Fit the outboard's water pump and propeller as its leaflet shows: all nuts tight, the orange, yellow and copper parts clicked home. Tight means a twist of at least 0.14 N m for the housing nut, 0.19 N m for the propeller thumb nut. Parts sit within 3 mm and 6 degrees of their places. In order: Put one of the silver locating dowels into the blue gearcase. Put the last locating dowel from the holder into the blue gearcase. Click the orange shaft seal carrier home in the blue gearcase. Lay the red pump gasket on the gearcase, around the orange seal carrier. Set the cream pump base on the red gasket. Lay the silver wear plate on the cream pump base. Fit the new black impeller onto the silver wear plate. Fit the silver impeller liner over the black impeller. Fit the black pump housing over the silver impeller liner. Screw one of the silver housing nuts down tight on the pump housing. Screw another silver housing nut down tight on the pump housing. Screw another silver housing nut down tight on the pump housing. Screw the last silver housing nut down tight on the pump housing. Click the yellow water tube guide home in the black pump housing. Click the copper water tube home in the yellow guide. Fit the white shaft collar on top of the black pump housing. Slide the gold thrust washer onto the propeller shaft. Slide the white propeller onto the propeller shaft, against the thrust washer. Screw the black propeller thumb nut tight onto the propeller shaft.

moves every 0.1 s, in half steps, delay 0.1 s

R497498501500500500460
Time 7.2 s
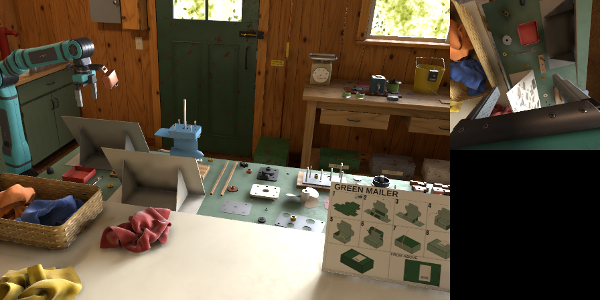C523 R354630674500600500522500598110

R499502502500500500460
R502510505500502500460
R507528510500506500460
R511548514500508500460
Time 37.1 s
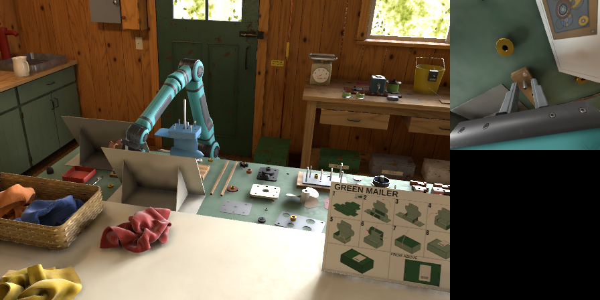C523 R391730694479597511453500412026

hold
hold
hold
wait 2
R501488503
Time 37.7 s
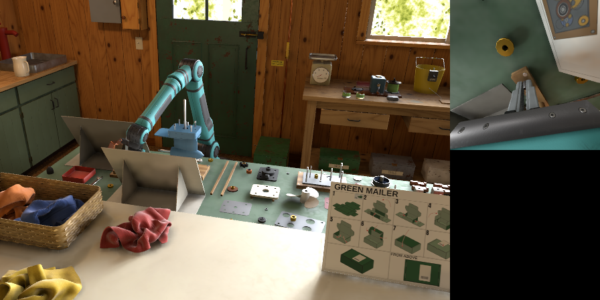C523 R391730694479597511453500412006

R501476503
R505454502500496500500
R511436505500494500500
R523416508501488498500
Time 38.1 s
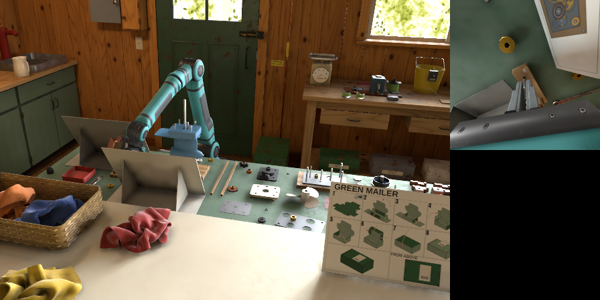C523 R392723695479597510455500411006

R534402513500482496500
R540390514500476496500
R544388515500476496500
R546386514499474497500
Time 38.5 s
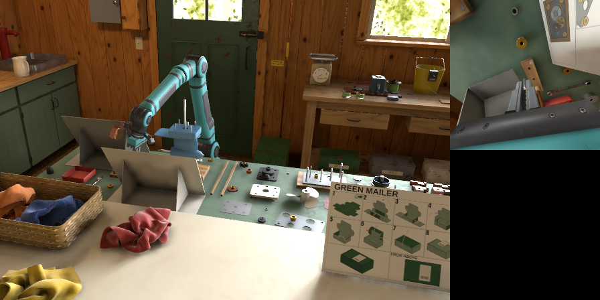C523 R398704697480598508467501405006

R549388513500474496500
R553390513500474496500
R555392514500474496500
R560394512499472497500
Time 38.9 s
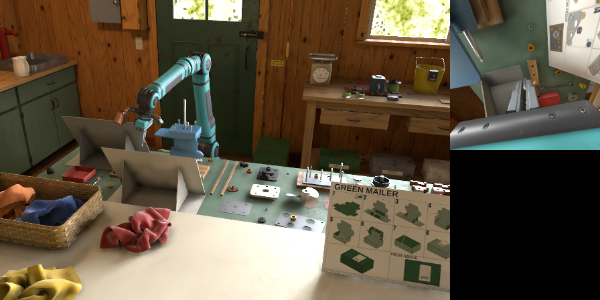C523 R408683699481598504484501401006

R567396512501470498500
R573402513502470496500
R580406512502468496500
R587416511502468496500
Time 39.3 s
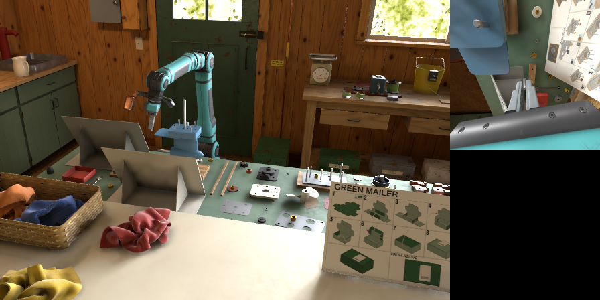C523 R421665701482598501504502400006

R595426508503466499500
R604442507503466499500
R612456504503466497500
R617472504503466497500
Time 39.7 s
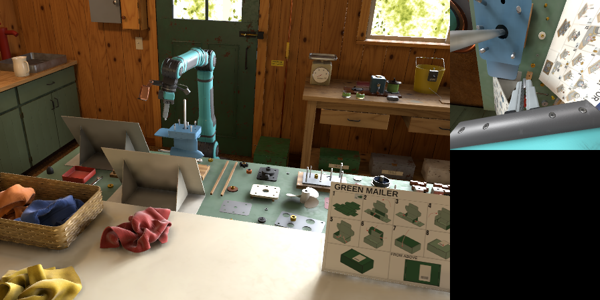C523 R440653702483598499526503403006

R619488503505466498500
R618504507503468499500
R612514513500468500500
R595524523497470501500
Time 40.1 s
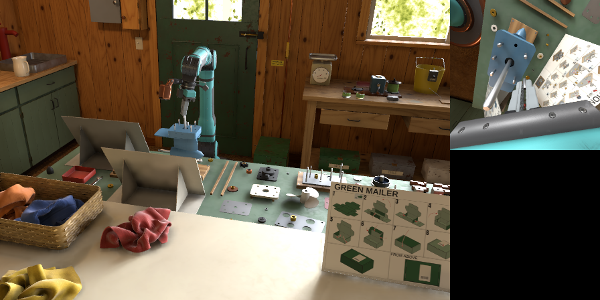C523 R462653702483598497546505411006

R574534531495474502500
R543540535490480502500
R519540537488486503500
R503534532488492501500
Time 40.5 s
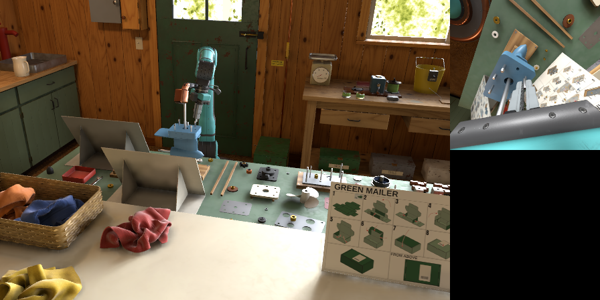C523 R472660708481598490558503419006

R496526524491494500500
R493518515
R494510508497498501500
R495508502
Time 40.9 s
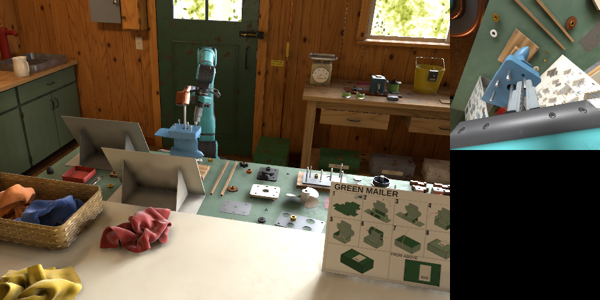C523 R471664711481597485561500420006

R496506500
R496506500
R496506500
R496504500
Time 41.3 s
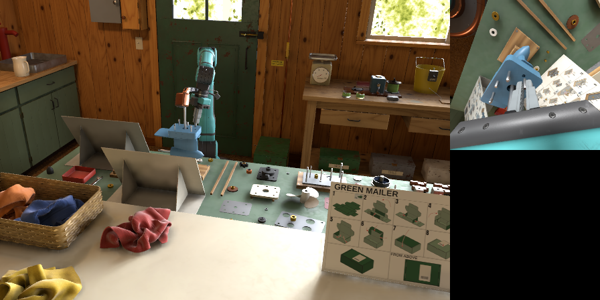C523 R470666711481597485561500420006

R496504500
hold
hold
R499498502
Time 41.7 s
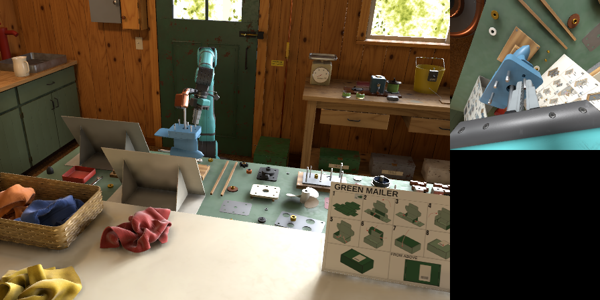C523 R470666710481597485561500420006

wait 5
R498498504
hold
hold
hold
R499504502
R501512503
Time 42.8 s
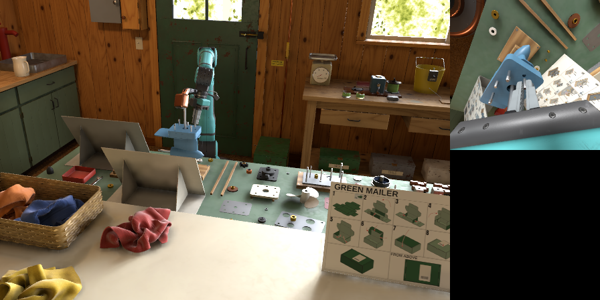C523 R470667711481597485561500420006

R501516503
R500518504
R498516504
R499516502
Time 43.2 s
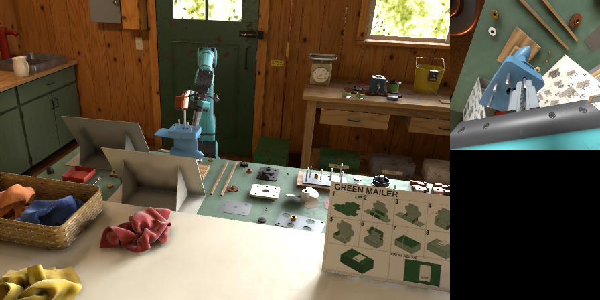C523 R470670711481597485561500420006

R499512502
R499510502
hold
hold
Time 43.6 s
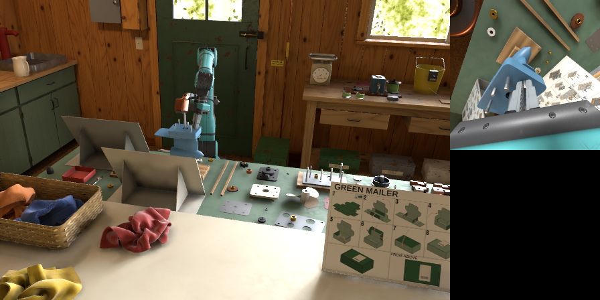C523 R470672711481597485561500420006

R499502502500500500512
hold
hold
hold
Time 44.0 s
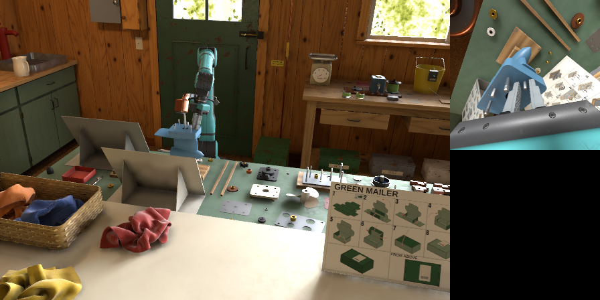C523 R469673711481597485561500420018

R501494503
R501488503
R501476503
R502456501
R512442499501504498528
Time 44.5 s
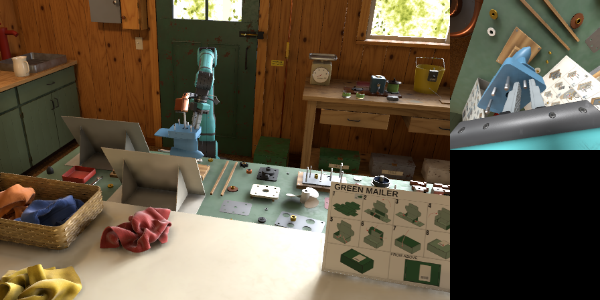C523 R470670711481597485561500420018

R543442493501510492500
R577456489501518483500
R606478484502524477500
R617500485503526475500
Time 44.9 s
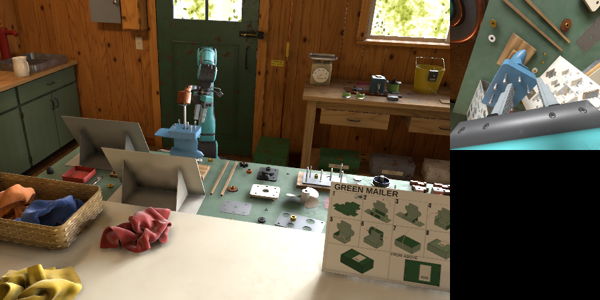C523 R479661709486598487554496416046

R614530486504526476500
R604556488504524477500
R591580493505522478500
R580592497505520480500
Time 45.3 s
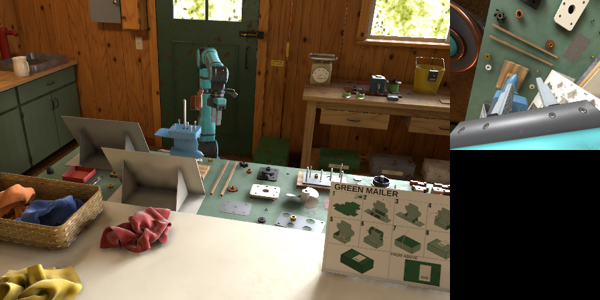C523 R500668706499600490539491408046

R572600502505518480500
R568602504505516480500
R566602510505516478500
R568600515508516477500
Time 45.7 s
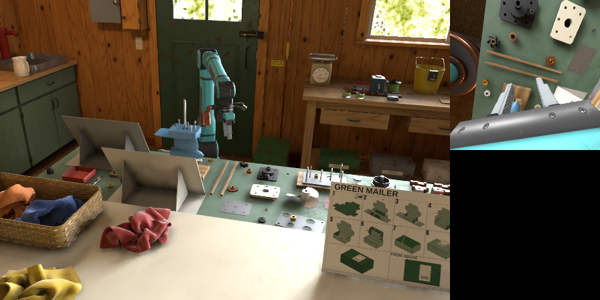C523 R513686705510599493527491404046

R570598520509516475500
R568596524510516474500
R563590526510516472500
R559580529510514472500
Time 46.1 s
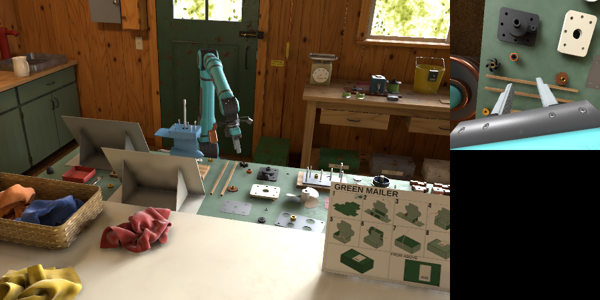C523 R526705708525597497515493401046

R551568527510512474500
R544556524508510477500
R535546520508508482500
R528536517507506485500
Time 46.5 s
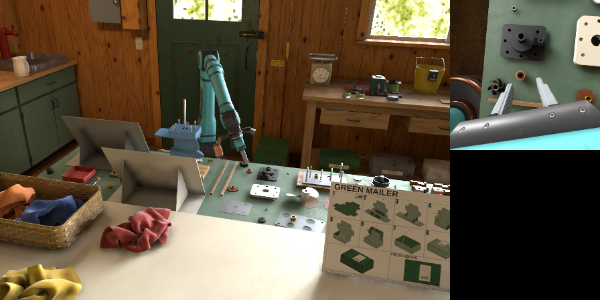C523 R536718713540592500507497400046

R518524513504504491500
R511512509502504495500
R504504506
hold
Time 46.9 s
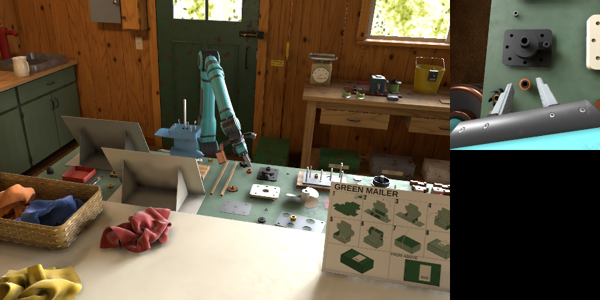C523 R540722715545589502504500400046

R499498502499500497500
hold
hold
R500506504
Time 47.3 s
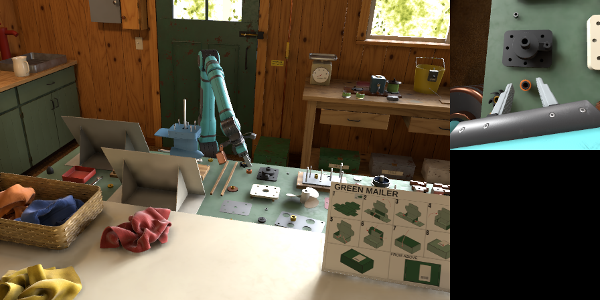C523 R540722715546589501504500400046

R502518505
R502530505
R503536503
R503532503
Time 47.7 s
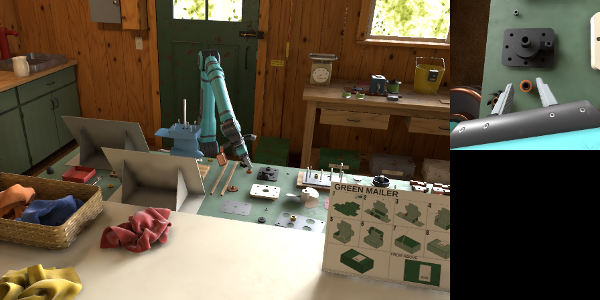C523 R540727715546589501504500400046

R501526503
hold
hold
hold
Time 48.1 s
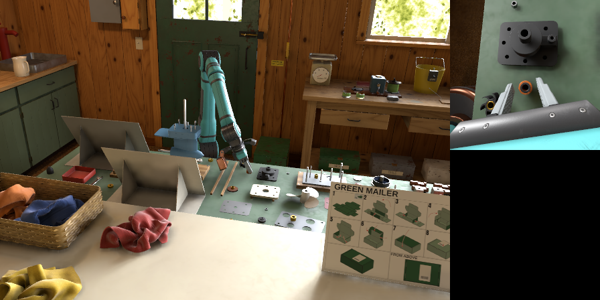C523 R541731715546589502504500400046

R499498502500498500472
R499498502
hold
hold
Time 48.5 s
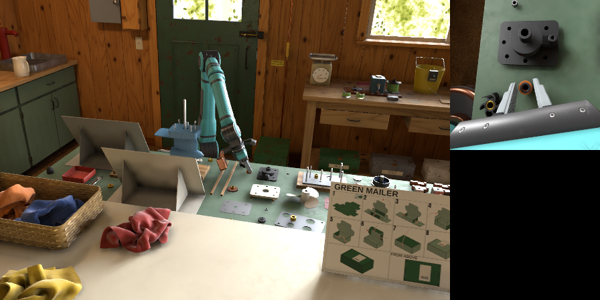C523 R541731715546589502505500400026

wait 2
R499488502500500500490
R497474501
R495452502499502502500
R488432501501502503500
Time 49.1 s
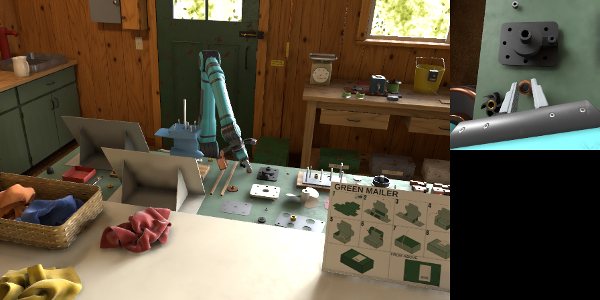C523 R541729715545589502505500400026

R479410502501504503500
R471394502503504503500
R464382501503504503500
R462380502503504503500
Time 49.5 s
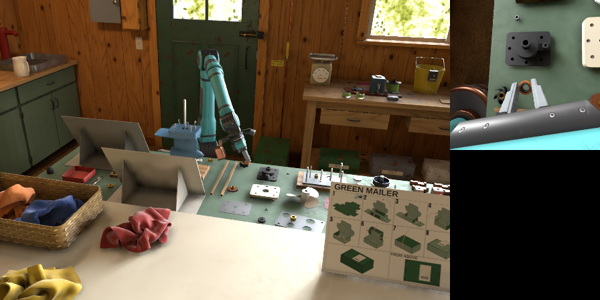C523 R537712715544590502502501400026

R462378502503504503500
R460380502503504503500
R458380501501504503500
R457382503501504503500
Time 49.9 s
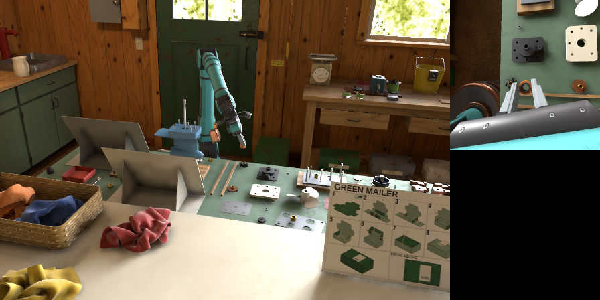C523 R529689716541591502499503400026

R455382502501504503500
R451382502
R447384500501502503500
R445386500
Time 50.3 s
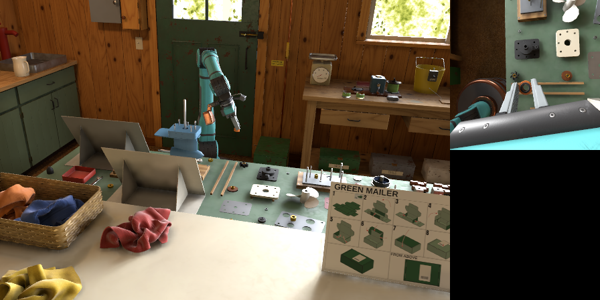C523 R521667716540592501496503400026

R439390499498500504500
R432394500
R421402500497498503500
R410412499495496502500
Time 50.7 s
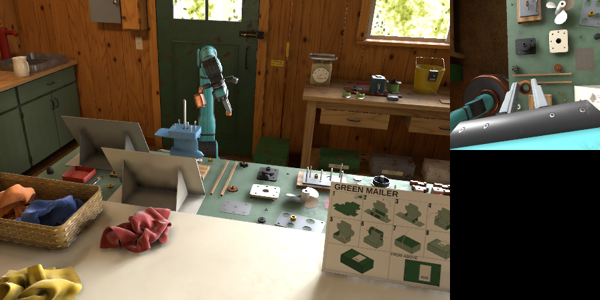C523 R509647715538592500496502400026

R401428497493496501500
R392440497492498499500
R385452497493502497500
R385458497495506498500
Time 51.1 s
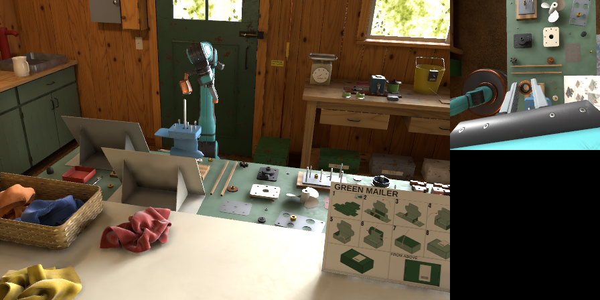C523 R490634715539592497498498400026

R392468497497512497500
R401476497501516494500
R411482497503518493500
R425488497503518493500
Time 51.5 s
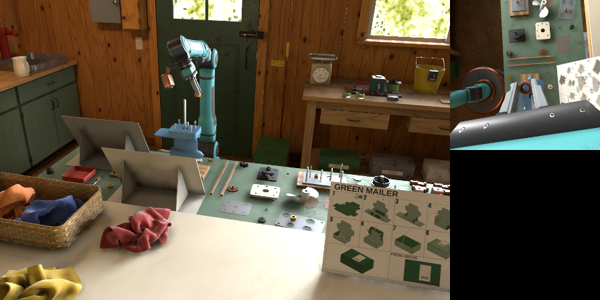C523 R470628714542591492489497401026

R442492498504516495500
R458494501503514497500
R473498501503510497500
R486502502
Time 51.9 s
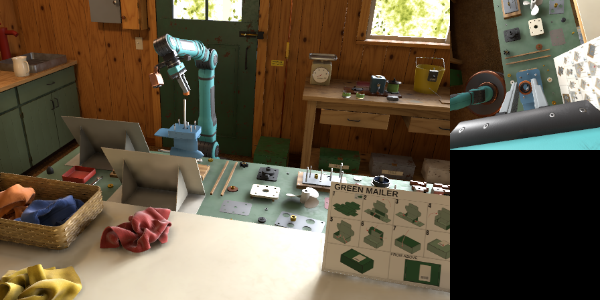C523 R459627714544589490479500402026

R493506501
R499508502
R501510503
R501508503
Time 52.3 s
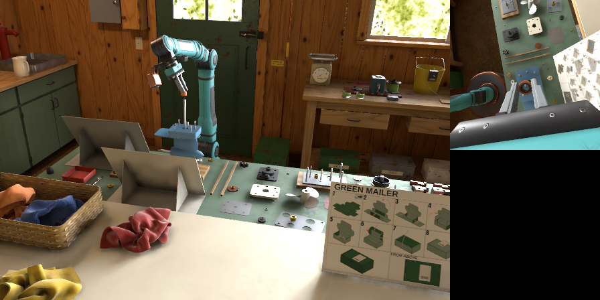C523 R458628714544589490478500402026

R501504503
hold
hold
hold
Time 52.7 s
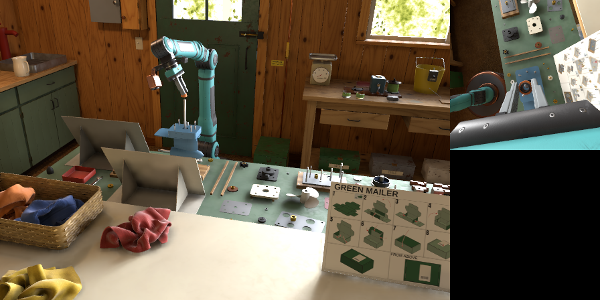C523 R458629714544589490478500402026

R504506502
R504514502497500501500
R504520502
R504520502
R502520501
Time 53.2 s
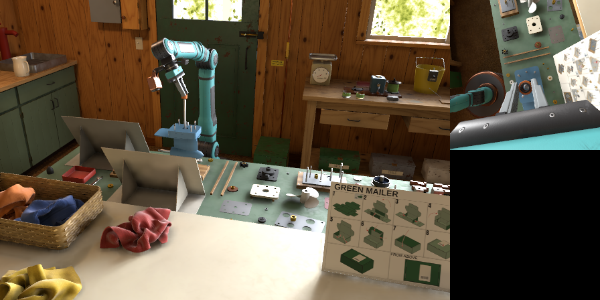C523 R459632714544589490478499402026

R501522503
R501532503
R501544503
R499556502
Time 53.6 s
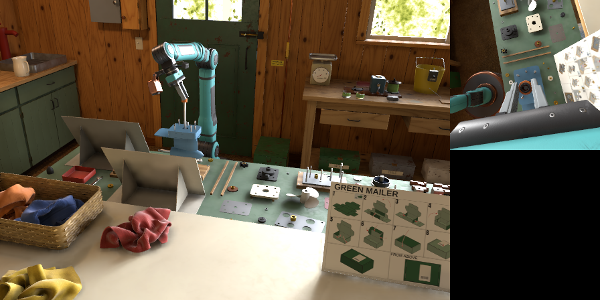C523 R459638714544589489478499402026

R499562502
R501564503
R501564503
R501564503
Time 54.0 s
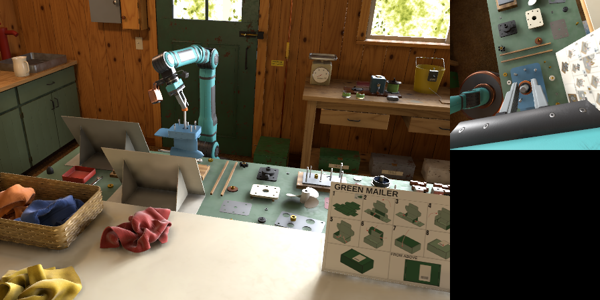C523 R459650714544589490478499402026

R499564502
R501564503
R501562503
R501552503
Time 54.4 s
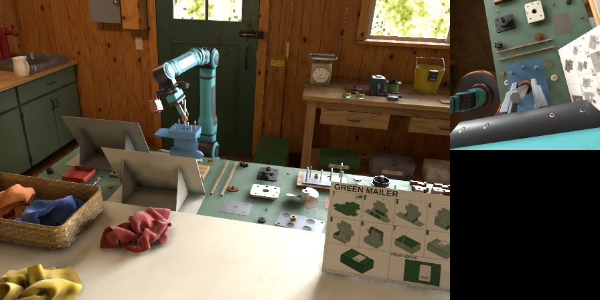C523 R459662714544589490478499402026

R501540503
R499528502
R501520503
R501518503
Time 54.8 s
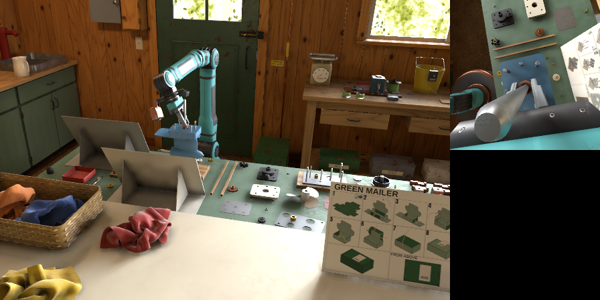C523 R459670714544589489478499402026

R502520501
R501518503
R501520503
hold
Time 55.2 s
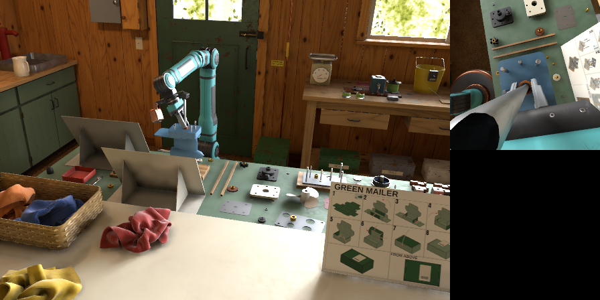C523 R459672714544589489478499402026

hold
R501504503
R501498503
R501494503
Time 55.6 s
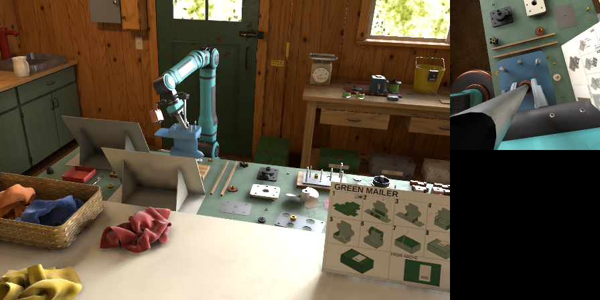C523 R459673714544589489478499402026

R501490503
hold
hold
R501490503500500500512
